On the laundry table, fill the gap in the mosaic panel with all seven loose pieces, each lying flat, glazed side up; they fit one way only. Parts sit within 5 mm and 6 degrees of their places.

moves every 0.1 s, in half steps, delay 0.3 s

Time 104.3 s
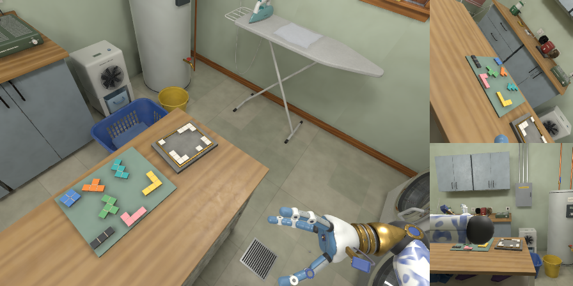C551 R549620292401515504500477597142t500418647i571541647m429541647e586607212

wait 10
R500496500
R500488500e500488500
R500478500e500476500
R500470500e500466500
R500460500e500462500
R500450500e500460500
R500452500e500460500
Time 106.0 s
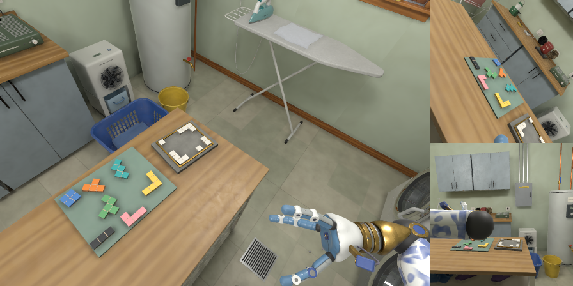C551 R549616292401515504500477597142t500418647i571541647m429541647e586605212

R500456500e500460500
R500458500e500460500
R500462500e500460500
R500462500e500460500
R500458502e500460500
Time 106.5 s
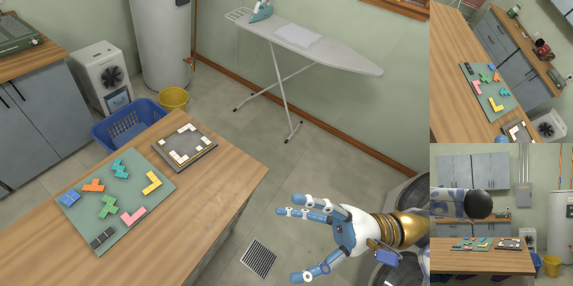C551 R549602292401515504500477597142t500418647i571541647m429541647e586592212

R500460500e500460500
R500462500e500460500
R498460500e500460500
R498458500e500460500
R500460500e500460500
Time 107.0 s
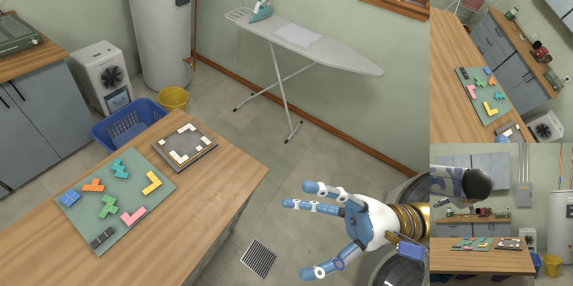C551 R549591292401515504500477597142t500418647i571541647m429541647e586580212

R500462500e500460500
R500460500e500460500
R500460500e500460500
R500462500e502460500
R500462500e502460500
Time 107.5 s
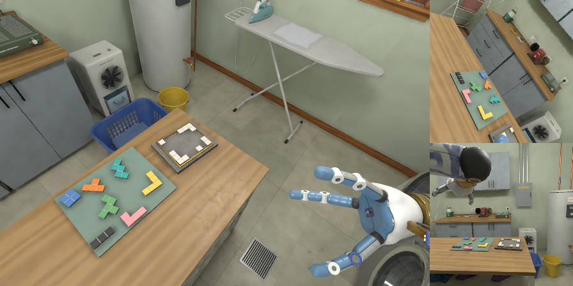C551 R549581292401515504500477597142t500418647i571541647m429541647e586571212

R500466500e500460500
R500474500e500462500
R500484500e500478500
hold
hold
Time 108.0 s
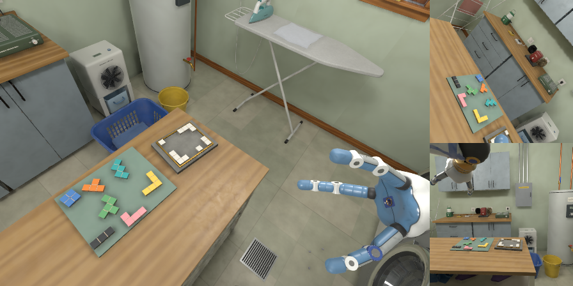C551 R549571292401514504500477597142t500418647i571541647m429541647e586560212

hold
hold
B502499499
B508493497
B518483495
B529475492
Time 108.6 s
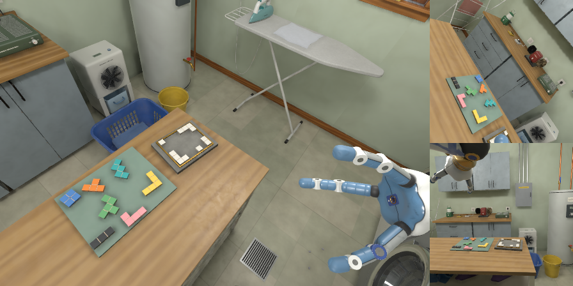C551 R549570292401515504500477597142t500418647i571541647m429541647e586558212

B536469489
B539465488
B540464488
R502500502 B539466488
B534470490
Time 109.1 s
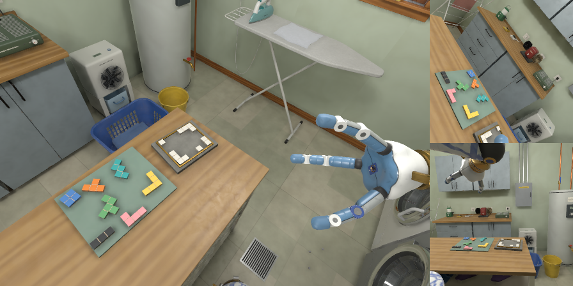C551 R547570310401515507503477597142t500418647i571541647m429541647e581558232

B526477492
B515487495
hold
hold
hold
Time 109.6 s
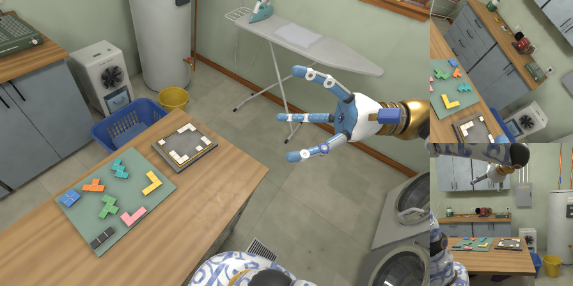C551 R545570334402515510506478597142t500418647i571541647m429541647e576558251

hold
hold
hold
hold
hold
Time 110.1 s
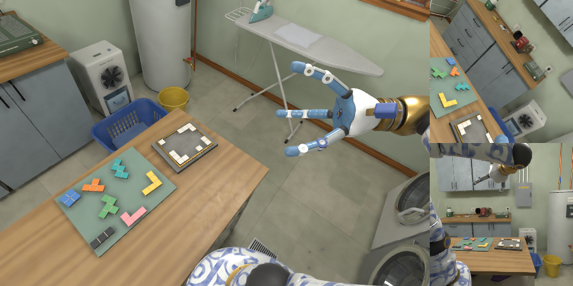C551 R545570335402515510507477597142t500418647i571541647m429541647e576558253

R500498500t500504500i496498500m504498500e506504497
R500496500t500510500i492495500m508495500e513506495
Rt500512500i490494500m510494500e510504497
Rt500510500i491495500m509495500
Rt500507500i491495500m509495500
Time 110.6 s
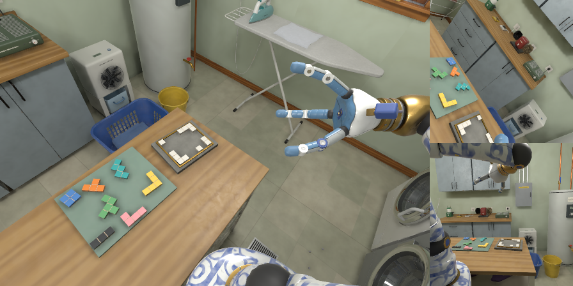C551 R545570335402515510507477597142t500421647i568539647m432539647e576558253

Rt500505500i491495500m509495500
Rt500505500i491495500m509495500
Rt500506500i492496500m508496500
Rt500507500i497498500m503498500
R496500502500500498500t500508500i497498500m503498500
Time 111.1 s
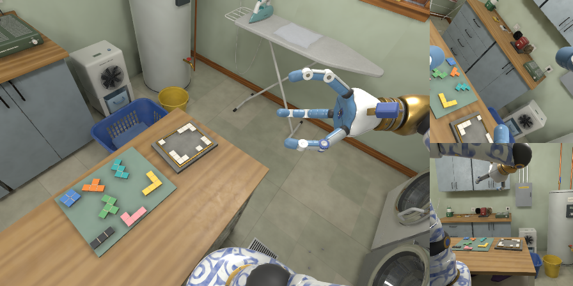C551 R545570335402515510507477597110t500435647i553531647m447531647e578558252

R487500509499498492500t500503500i491495499m509495499
R472502518499498484500t500497500i499500500m501500500
R455506526500496474500t500501500i501500500m499500500
R439510534499494466500
R424516543500492458500
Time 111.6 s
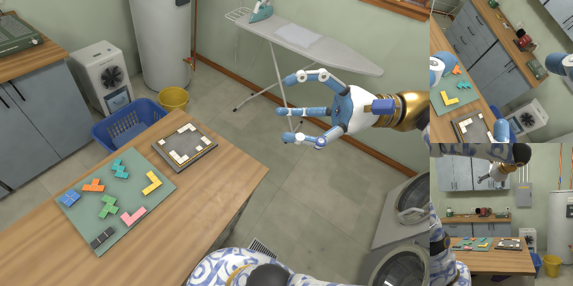C551 R543570336402519509505477597090t500444647i544526647m456526647e577558253

R407520550500490452500t500502500
R393528554503488446500
R378538557505486442500
R364548558509484443500
R348560554511480443500
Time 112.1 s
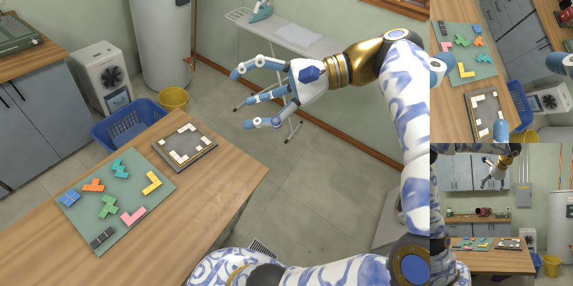C551 R519576348420560501486478597092t500445647i547527647m453527647e558552268

R337574549513476445500e383522569
R326588540517474449500e385536566
R323600528518472453500e382550559
R318614513518470459500e381564553
R321626501517468469500e385574546
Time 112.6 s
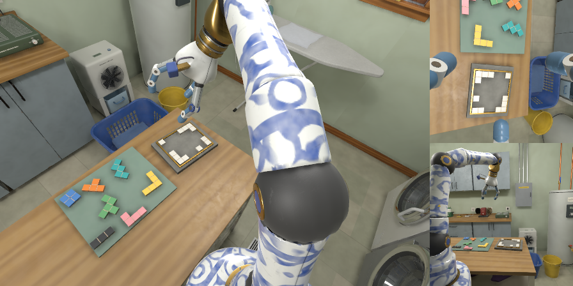C551 R482593361458591497458483589092t500446647i547527647m453527647e531554284

R329632486514468477500e394584536
R340636471512472483500e403590529
R353638460511474489500e414592520
R370634454507476495500e427592511
R390624452504480498500e437590506
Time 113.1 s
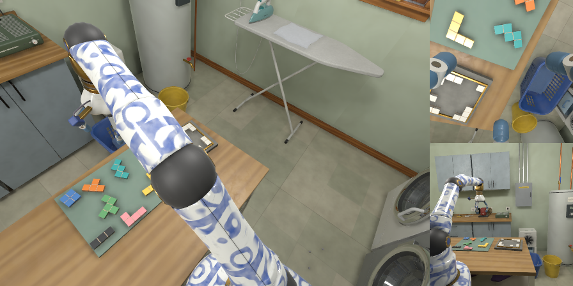C551 R434627361490599503429491570092t500446647i547527647m453527647e498574300

R406616451502482502500e450584501
R424604455500486504500e462576500
R439588460500490504500e470566497
R453570466500494504500e478554496
R466554473498496504500e486542497
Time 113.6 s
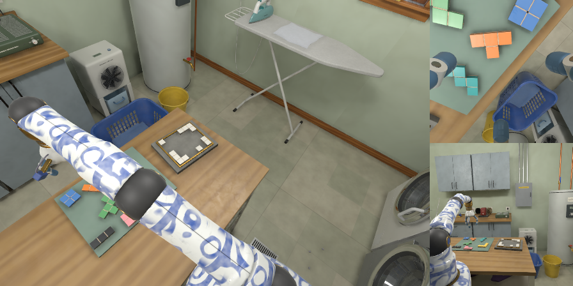C551 R401665347495600506416492553092t500446647i547527647m453527647e476605304

R479538484498498504500e490528497
R489520491e496512498
R494506495
R498500500
hold
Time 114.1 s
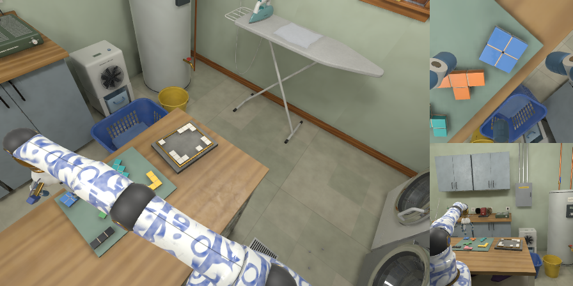C551 R393678340493600504414491551092t500446647i547527647m453527647e472616303

hold
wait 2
R500506500t500504500i496498500m504498500
R498512498
R494520495500498502500i496498500m504498500
R493526493t500504500i496498500m504498500
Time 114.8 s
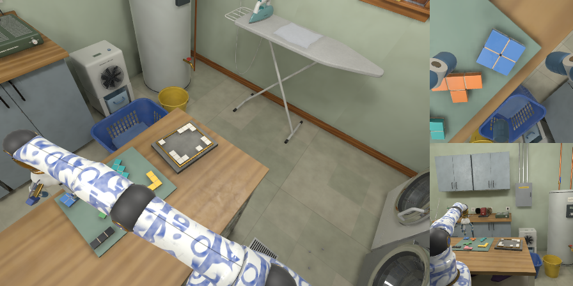C551 R393679340492600504414491550092t500446647i547527647m453527647e472617303

R492532495500498500500t500504500i496498500m504498500
R494536495t500504500i496498500m504498500
R496538498t500505499i496498498m504498498
R498536498t500505498i496498497m504498497
R500534500t500505496i496498496m504498496
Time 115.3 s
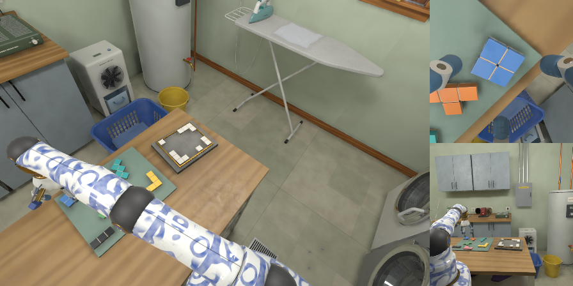C551 R391685339491600504414491549080t500452647i542524647m458524647e471620302

R500526500t500505494i495497494m505497494
R500516500t500505494i496497494m505497494
R500510500t500505494i496498494m504498494
R500508500t500504495i496498494m504498494
R500508500i496498494m504498494
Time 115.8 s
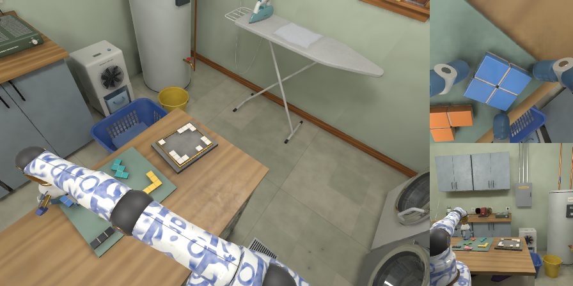C551 R391695338492600504413491549064t500459643i535520642m465520642e470624302

Rt500502498i500500501m500500501
R500504500t500501503i497498500m503498500
Rt500502504i495497500m505497500
Ri493497498m507496498
R498506502t500504499i493497496m507496496
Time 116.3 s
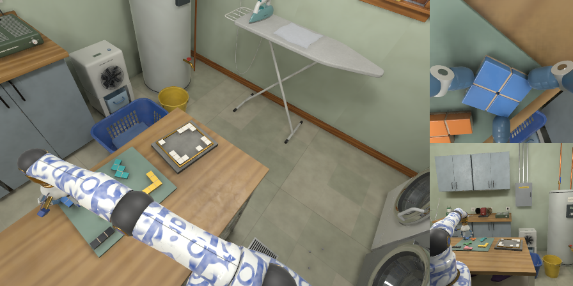C551 R391697338492600504413491549055t500465636i531517635m469518635e470624302

Rm507497496
Rt500504498i492497496m508497496
Rt500505498i491497496m509497496
hold
Rt500506498i489496496m511496496
